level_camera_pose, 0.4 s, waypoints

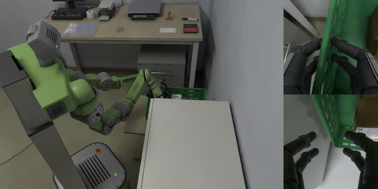R 104 1091 1052, 57 75 -33, 29 20 94, 50, tips 18 -33 147, 18 33 147, -18 33 147, -18 -33 147. L 113 1205 1306, 64 75 16, 3 19 -98, 0, tips 19 6 145, 18 -8 146, -18 -7 146, -18 8 146. Camera 1746, -4 68 73, 100 7 0
R526773513557575467529520594050t500500500i500500500m500500500r500500500 L528801577564575516503519402000t500500500i500500500m500500500r500500500

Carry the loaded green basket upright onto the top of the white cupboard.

L524801588564575517503520402000t500468478i500545463m500544463r500456465
